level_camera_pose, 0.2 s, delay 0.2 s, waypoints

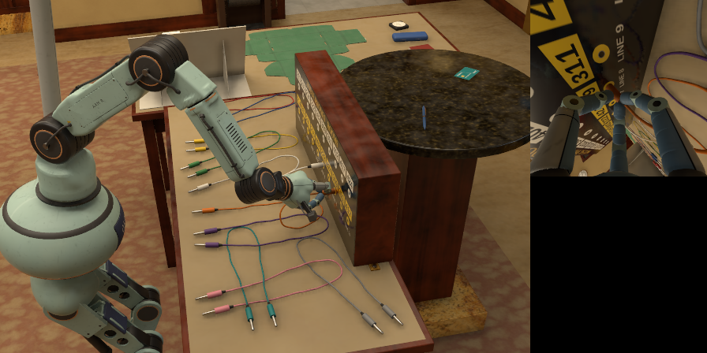R 103 978 1286, 64 52 57, -76 53 37, 9, tips 0 -17 146, 9 6 145, -8 6 145. Base. Camera 1085, -2 58 81, 100 4 0
R526744572564552557424553537009t500500500i500500500m500500500 B500500500

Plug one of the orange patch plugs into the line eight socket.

R524744571563552557423553536019i506504502m493502502
